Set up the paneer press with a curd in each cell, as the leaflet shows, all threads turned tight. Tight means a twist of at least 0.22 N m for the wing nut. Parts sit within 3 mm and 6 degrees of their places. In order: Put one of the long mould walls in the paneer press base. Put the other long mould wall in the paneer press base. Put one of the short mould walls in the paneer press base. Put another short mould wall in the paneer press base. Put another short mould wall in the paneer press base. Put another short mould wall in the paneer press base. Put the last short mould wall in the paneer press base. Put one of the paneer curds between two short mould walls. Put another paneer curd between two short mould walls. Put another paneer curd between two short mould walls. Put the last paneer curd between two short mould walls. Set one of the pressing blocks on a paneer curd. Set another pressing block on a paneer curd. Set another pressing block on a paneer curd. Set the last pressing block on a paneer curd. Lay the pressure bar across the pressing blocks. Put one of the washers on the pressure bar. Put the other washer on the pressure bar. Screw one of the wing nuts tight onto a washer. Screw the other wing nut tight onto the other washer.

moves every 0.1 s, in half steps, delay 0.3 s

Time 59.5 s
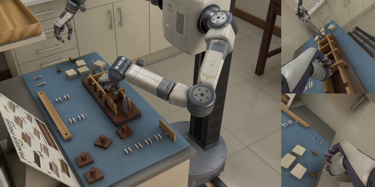C537 R397697626500600500415500447020t515529625i524564626m507564625r490540566l478539559e460650711 L463718539499600503557503418003t515464624i524446626m507444625r490457556l478458551e547684479

hold
Lt501494499i499503499m500503499
L500500500t499500500i500501500m500501500
Lt500502500i500498500m500498500
Lt500504500i500495500m500496500
Lt501506500i501490500m500493500r500501502l500501501
Lt501505500i500492499r500502506l500502505
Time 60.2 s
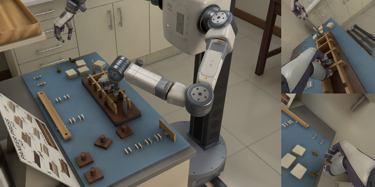C537 R397696626500600500415500447020t515529625i524564626m507564625r490540566l478539559e460650711 L463719539501600501557500418005t514465624i524445626m507444625r490457556l478458551e545684480

Lt500501500i499496499r500501504l500501504
Lt500499500r500503504l501502504
L500486500r500501505l501501504
L500462500i500501500l501501504
L512438488502490502500t500501500i500499500m500499500r500499503
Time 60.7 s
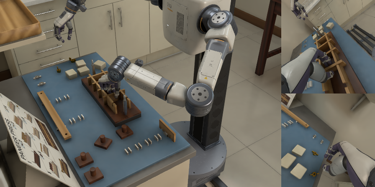C537 R397696626500600500415500447020t515529625i524564626m507564625r490540566l478539559e460650711 L463719539501600501557500418018t515470624i524437625m507437625r490459560l478460555e545684480

L536428470505472503500r500500502
L559428450509456503500
L575434438513446504500
L582446431515440504500
L586458426514436502500
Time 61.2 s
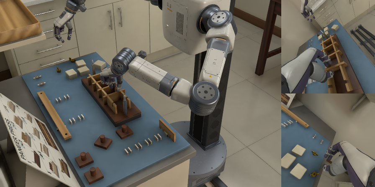C537 R396697627500600500415500447020t515529625i524564626m507564625r490540566l478539559e460650711 L467707535499600503567503426019t515470624i524436625m507436625r490460566l479461559e549680477

L586482428516436500500
L586510426518434499500
L586536428518436497500
L586550426517436495500
L584556428519438495500
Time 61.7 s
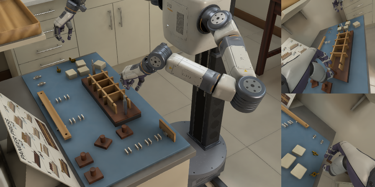C537 R397696626500600500415500447020t515529625i524564626m507564625r490540566l478539559e460650711 L487697518492599513595511471020t515470624i524436625m507436625r490460566l479461559e583670469

L584556428521438495500
L581554433519442493500
L573548436519448493500e550428535
L559540448515458494500e535456527
L541530463511470494500
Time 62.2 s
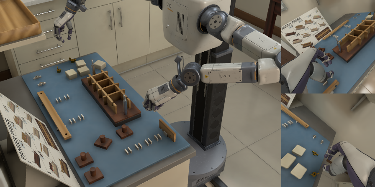C537 R397696626500600500415500447020t515529625i524564626m507564625r490540566l478539559e460650711 L508709500485596524596508526020t515470624i524436625m507436625r490460566l479461559e616649477

L521520481505482495500
L509510491
L502502498500498500500
hold
hold
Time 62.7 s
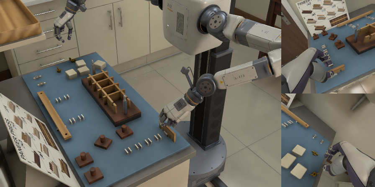C537 R397696626500600500415500447020t515529625i524564626m507564625r490540566l478539559e460650711 L520717491482594529585500552020t515470624i524436625m507436625r490460566l479461559e624638483

L498516502
L498530502
L500540502
L500540500t500495500i500505500m500505500
L500530500
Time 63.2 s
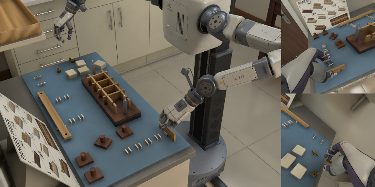C537 R397696626500600500415500447020t515529625i524564626m507564625r490540566l478539559e460650711 L519719491482594529585500552020t515470624i524436625m507436625r490460566l479461559e624638482

L500518500t500495500i500505500m500505500
Lt500495500i500505500m500506500
Lt500496500i500505500m500505500
L500500500t500495500i500505500m500506500
Lt500499499i500501499m499502499
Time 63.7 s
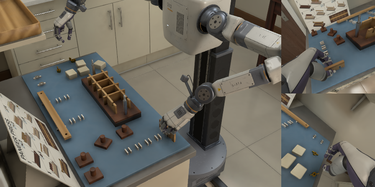C537 R397696626500600500415500447020t515529625i524564626m507564625r490540566l478539559e460650711 L520726491482594529585500552009t515465624i524441625m507441625r490460566l479461559e622642480

Lt501494498i499502499m499503498r500500499
Lt501489496i499504498m499505497r500500497l500499498
Lt501487496i499505498m500506497l501500497
Lr500500497l501500497
Lr500500497l501500497
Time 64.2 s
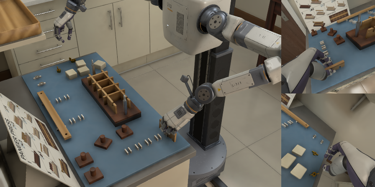C537 R397696626500600500415500447020t515529625i524564626m507564625r490540566l478539559e460650711 L519726491482594529585500553005t515464625i524444625m506444626r490460566l479461559e622643480

L500484500m499506497
L498458500500502500500r500500497l500500498
L483434509498514498500l500500498
L460426526492534499500r499500497
L438430542490552500500
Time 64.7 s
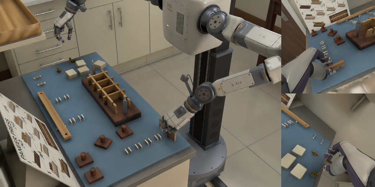C537 R397696626500600500415500447020t515529625i524564626m507564625r490540566l478539559e460650711 L519725491482594529585500552004t515463624i524444625m507444625r491460561l479461555e622642481

L426436548490562498500r500499498l500499499
L421438551491568497500
L421440553494570499500
L421442553496570499500r499499499l500499499
L421440555497570496500
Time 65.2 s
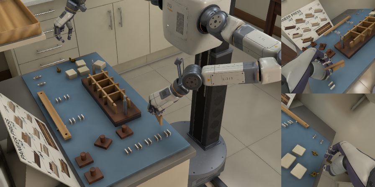C537 R397696626500600500415500447020t515529625i524564626m507564625r490540566l478539559e460650711 L507708499494596527598501518004t515463624i524444625m506444625r490460558l479460552e617648477

L421444555499570496500e333558483
L421448555501570496500r500498499l500499499e331532494
L421462553503570495500
L423482552507568495500
L427508550509564495500
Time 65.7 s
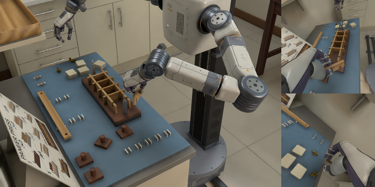C537 R397696626500600500415500447020t515529625i524564626m507564625r490540566l478539559e460650711 L488693512511597523591499459004t515463624i524444625m506444625r490459556l478459551e584670469

L440538542507552495500
L456554531505538495500
L476560518504522497500
L489558508502510500500
L498552500
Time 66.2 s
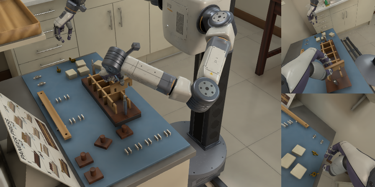C537 R396696626500600500415500447020t515529625i524564626m507564625r490540566l478539559e460650711 L472694524527594518558500418004t515463624i524444625m506444625r490457556l478458550e547675475

L500538500
L500518500
L500504500
hold
hold
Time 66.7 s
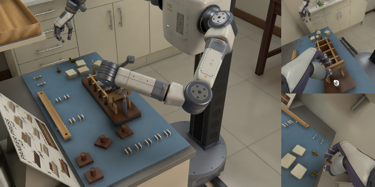C537 R397696626500600500415500447020t515529625i524564626m507564625r490540566l478539559e460650711 L469706525529594518552500414004t515463624i524444625m506444625r490457556l478458550e542681480

L500504502491504495500
L499510504484508488500
L497518507477506485500
L497526505477502485500
L498530502482500491500
L500528500
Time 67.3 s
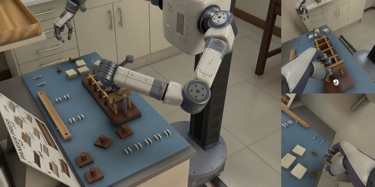C537 R397696626500600500415500447020t515529625i524564626m507564625r490540566l478539559e460650711 L470707525533594512549494413004t515463624i524444625m506444625r490457556l478458550e540680480

L498520502
L498514502
L497508505502500502500
L499510504505500503500
L502512498513500508500
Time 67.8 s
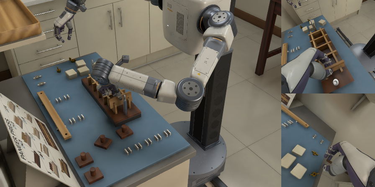C537 R397696626500600500415500447020t515529625i524564626m507564625r490540566l478539559e460650711 L469713526539592501548481414004t515463624i524444625m506444625r490457556l478458550e536680482

L505516493520500513500
L505520491520500511500
L503524493516500510500
L501518496509500505500t500489496
hold
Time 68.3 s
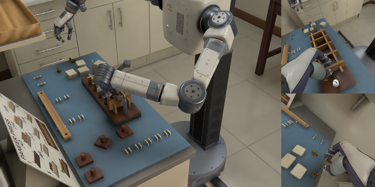C537 R397696626500600500415500447020t515529625i524564626m507564625r490540566l478539559e460650711 L469716526534593508548490413004t515463624i524444625m506444625r490457556l478458550e540683482

hold
L500500500t500492497m500504498
Lt500497499i500501499m500501499
Lt500501500i500499500m500499500
Lt500503500i500497500m500497500
Lt500504500i500496500m500496500
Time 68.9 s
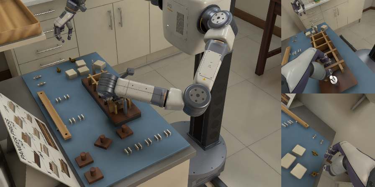C537 R397696626500600500415500447020t515529625i524564626m507564625r490540566l478539559e460650711 L469719526531594515549498413004t515463624i524444625m506444625r490457556l478458550e543686482

hold
Lm500497500r500501504l500501503
Rt500499500i500502500m500499500
Rt500491501i499512502m499492494 Lr500502507l501502506
Rt500476502i498527502m499481477 Ll501501503
Rt500468500i495531500m499483462 Lr500500503
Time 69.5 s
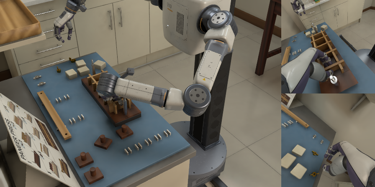C537 R397696626500600500415500447020t515529625i524564626m507564625r490540566l478539559e460650711 L469719525531594515549498413013t515467624i524439625m506439625r490458557l478459551e543686482

Rt500469497i492528496m501491461 Lr500500502l500500502
Rt500480496m501497477 Lr500500502
Lr500500502
Rm500500495 Lr500500502l500500502
hold
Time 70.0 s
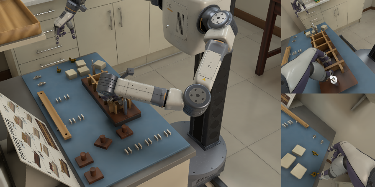C537 R397696626500600500415500447059t515498626i519599626m506544587r490540566l478539559e460650711 L469719525531594515549498413014t515467624i524439625m507438625r490459564l479460556e543686482

hold
R514508498500512500500t500506501i500497501 L500470500e497482492
R532520495500524500500t500517502i500489502 L500438500l501501500
R555536491500542500500t500516501i500489501 L502402490498496500500
R573546489500556500500t500512500i500487500 L506392475496488501500t500507500i500493500m500494500
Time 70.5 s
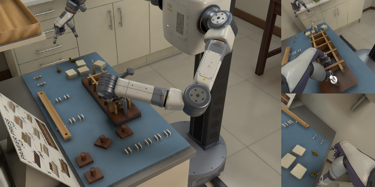C537 R397696626500600500415500447072t515488623i515605624m506544575r490540566l478539559e460650711 L469719525531594515549498413014t515467624i524439625m507438625r490459566l478460559e543686482

R585554485500566500500t500504500i500496500 L515410439488472502500t500509500i500491500m500491500
R587556485500568500500t500502500i500495500e462520463 L524442405482456503500
R589556484500570500500e449524443 L528474380480444503500
R589554484500570500500 L529492374480440503500
R585552485502568500500 L531500374481440505500e595472473
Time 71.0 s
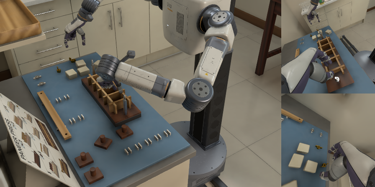C537 R411705624500600500402500483046t515506624i515590625m506544575r490540566l478539559e458652709 L471698520529595514556495417024t515473624i524433625m507433625r490459566l479461559e544676477

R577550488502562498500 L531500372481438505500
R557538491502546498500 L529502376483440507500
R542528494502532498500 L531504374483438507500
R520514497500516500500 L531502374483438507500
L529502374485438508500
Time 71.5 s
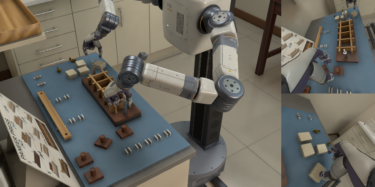C537 R432718621499600499408500539044t515507624i515587625m506544575r490540566l478539559e446661693 L478695489519598510589487457032t515476624i524430625m507429625r490459566l479461559e567669469

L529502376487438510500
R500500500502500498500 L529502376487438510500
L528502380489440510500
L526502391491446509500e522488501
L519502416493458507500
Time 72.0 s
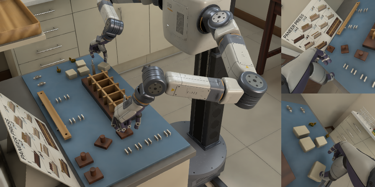C537 R437722620499600499415500552044t515507624i515587625m506544575r490540566l478539559e443665688 L485696457508600505599491511032t515476624i524430625m507429625r490459566l479461559e583665468

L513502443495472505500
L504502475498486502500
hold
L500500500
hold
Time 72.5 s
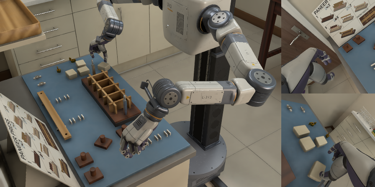C537 R437722620500600500415500552044t515507624i515587625m506544575r490540566l478539559e443665687 L490696433500600500586500551032t515476624i524430625m507429625r490459566l479461559e589663468

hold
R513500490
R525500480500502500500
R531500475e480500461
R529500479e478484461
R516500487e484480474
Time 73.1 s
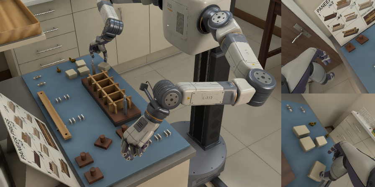C537 R438722620500600500415500552044t515507624i515587625m506544575r490540566l478539559e443666686 L491696432500600500585500553032t515476624i524430625m507429625r490459566l479461559e589663469

R507500495
hold
hold
hold
R500514500
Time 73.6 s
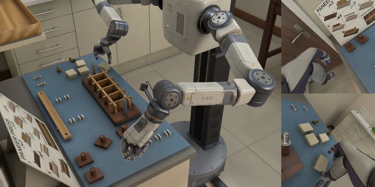C537 R443722615500600500415500553044t515507624i515587625m506544575r490540566l478539559e439664679 L491696431500600500585500553032t515476624i524430625m507429625r490459566l479461559e589663468

R500526500
R500534502
R500530502t500504500i500495500
R500524500
R500516500t500504500i500495500
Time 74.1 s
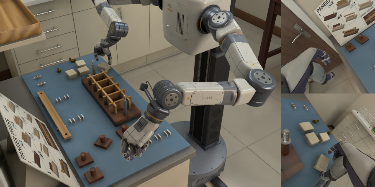C537 R443725615500600500415500553044t515507624i515587625m506544575r490540566l478539559e439665679 L491696432500600500585500553032t515476624i524430625m507429625r490459566l479461559e589663468

Rt500504500i500495500
Rt500504500i500495500
Ri500495500
Rt500504500i500499500
Rt500503500i500497500m500500499
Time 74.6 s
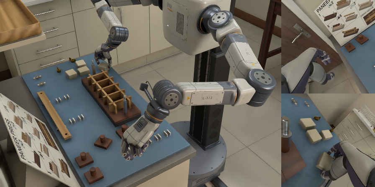C537 R443730616500600500415500553036t515511624i515581625m506544575r490540566l478539559e439668679 L490696432500600500585500553032t515476624i524430625m507429625r490459566l479461559e589663468

Rm500500497r500500498l501500498
Rt501503500i500495500r500500497
Rm500500497l500500497
Rt500504500m500500498r500501498
Rm500500498
hold
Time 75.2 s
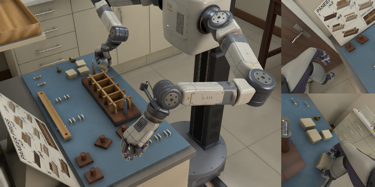C537 R443730616500600500415500553032t515514625i515578626m506544572r490540563l479539557e439668679 L490696432500600500585500553032t515476624i524430625m507429625r490459566l479461559e589663468

R502486498
R501460494500498500500e493478495
R506434475500490500500e482454472
R515422443500480500500t500505499i500495499e467432440 L500500500
R524420417500470500500e462408409
R526422405500466500500e470390397 Le500500500
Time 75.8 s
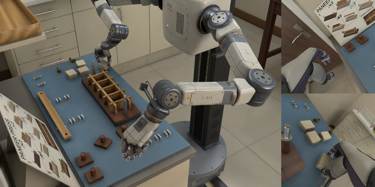C537 R443725615500600500415500552031t515514625i515577626m506544570r490541562l478539556e439666679 L490696432500600500585500553032t515476624i524430625m507429625r490459566l479461559e589663468

R525422401500462500500e482372400
R527426403500462500500e501364403
R529442400500462500500e515374403
R532468390500458500500e517420402
R532492382500456498500e514470405
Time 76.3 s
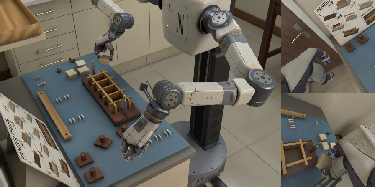C537 R449705594500600500404500527030t515515624i515576625m506544570r490541562l478539556e432643658 L490696431500600500585500553032t515476624i524430625m507429625r490459566l479461559e589663468

R530506380500454498500e513498411
R530508378498454500500e515504413
R532508380498454500500e516516419
R534506379498454500500e513526427
R534506379498454498500e518526430
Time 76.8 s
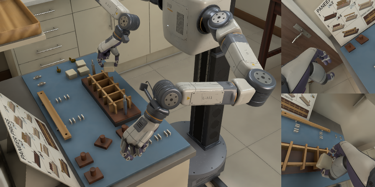C537 R457700565500600501400500490029t515516624i515576625m506544570r490541562l478539556e435625633 L490696432500600500585500553032t515476624i524430625m507429625r490459566l479461559e589663468

R528512394498460498500
R522518418498470500500
R514528447498480500500
R504536475498490500500
R499534494
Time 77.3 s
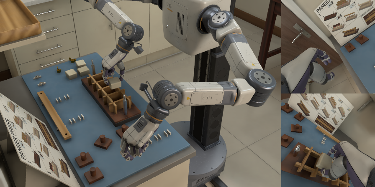C537 R465703537500600501411501455029t515516624i515576625m506544570r490541562l478539556e440629614 L490696431500600500585500553032t515476624i524430625m507429625r490459566l479461559e589663468

R498518500
hold
hold
R500504502495498497500
R501510504493498495500
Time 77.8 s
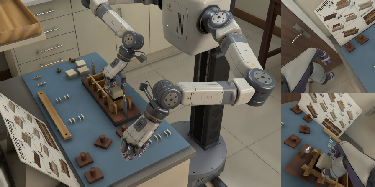C537 R466709532500600500414500449029t515516624i515576625m506544570r490541562l478539556e441635609 L490696432500600500585500553032t515476624i524430625m507429625r490459566l479461559e589663468

R501518504
R500522502e500508498
R500522500
R500518498
R502512500
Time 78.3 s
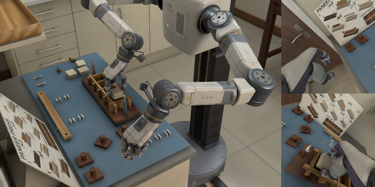C537 R466711533502600497414500448029t515516624i515576625m506544570r490541562l478539556e440637611 L490696432500600500585500553032t515476624i524430625m507429625r490459566l479461559e589663468

R500506500
hold
hold
Rt499503500i501497500
Rt499502500i500498500
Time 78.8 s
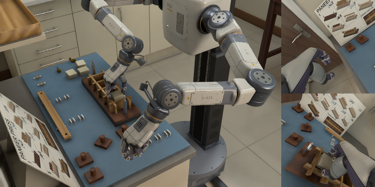C537 R466715532502600497414500448029t515516624i515575625m506544570r490541562l478539556e440638610 L490696432500600500585500553032t515476624i524430625m507429625r490459566l479461559e589663468

Rt501500500i499500500
Rt501498500i500502500
Rt501496500i500504500
Rt500493500i500508500m500500501r500500501l500500501
Rt500496500i500509500m500500503r500500502l500500502
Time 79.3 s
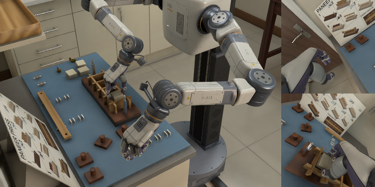C537 R466715532502600497414500448030t515515624i514576625m506544570r490541562l478539556e440638610 L490696432500600500585500553032t515476624i524430625m507429625r490459566l479461559e589663468

Rm500500504
Ri500501500r500500502l500500502
hold
Rm500500501r500499501l501500501
Rr500499501l501500501
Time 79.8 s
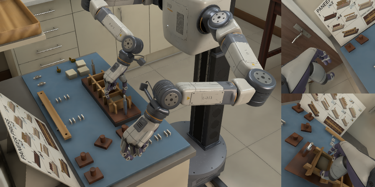C537 R466715532502600497414500448040t515509624i515586625m506544573r490541564l478539558e440638610 L490696432500600500585500553032t515476624i524430625m507429625r490459566l479461559e589663468

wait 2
R497476505500498500500
R490452512500492500500t500497500i500502500
R467446535500476500500
R443458561500458502500t500498500e466466621
R423466581500444502500e464470661
R418470587500440502500e479478667
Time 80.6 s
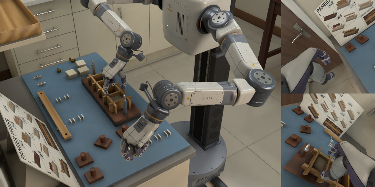C537 R465709534502600497416500445042t515508624i515586625m506544574r490540566l479539559e439636613 L490696431500600500585500553032t515476624i524430625m507429625r490459566l479461559e589663468

R417472590500438502500e494484671
R418472587500438502500e510484656
R427474578500444500500e520484626
R430476572500448500500e522492602
R435486567500452502500
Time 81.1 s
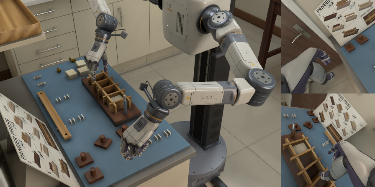C537 R446701554501600498452499412043t515507624i515586625m506544574r490540566l479539559e433629649 L490696432500600500585500553032t515476624i524430625m507429625r490459566l479461559e589663468

R435502567500452502500e511548571
R435518567500450502500e507572560
R434542571502448502500
R432560573500448502500
R434570573500448502500
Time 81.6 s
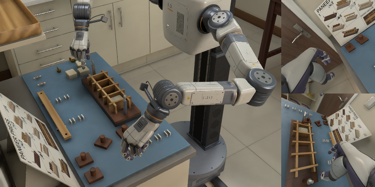C537 R429698572501600499493499400043t515507624i515586625m506544574r490540566l479539559e437631675 L491696432500600500585500553032t515476624i524430625m507429625r490459566l479461559e589663468

R432574573500446502500
R435570567502448502500
R439564562502452502500
R453550548500464502500e490522475
R469532533500476500500
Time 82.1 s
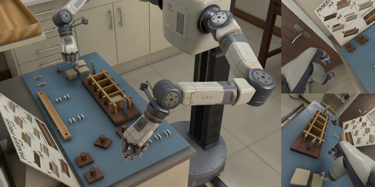C537 R412713590501600499536499407043t515507624i515587625m506544574r490540566l479539559e438647682 L490696432500600500585500553032t515476624i524430625m507429625r490459566l479461559e589663468

R484516517500488502500
hold
hold
hold
R500512500
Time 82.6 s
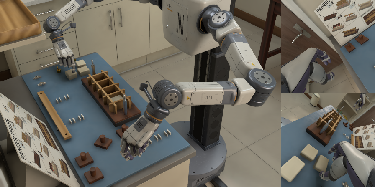C537 R403722599500600500557500418043t515507624i515587625m506544574r490540566l479539559e436653677 L490696432500600500585500553032t515476624i524430625m507429625r490459566l479461559e589663468

R500524500
R500532500
R500532500t500505500i500495500
R500524500
R500516500t500505500i500495500
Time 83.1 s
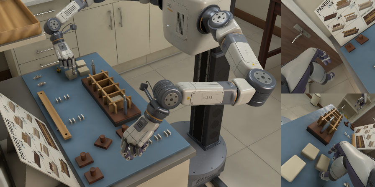C537 R403725599500600500557500418043t515507624i515587625m506544574r490540566l479539559e436654677 L490696432500600500585500553032t515476624i524430625m507429625r490459566l479461559e589663468

Rt500504500i500495500
Rt500504500i500495500
Ri500495500
Rt500501500i500498500
Rt501502500i501497500m500500498r500500499l500500498
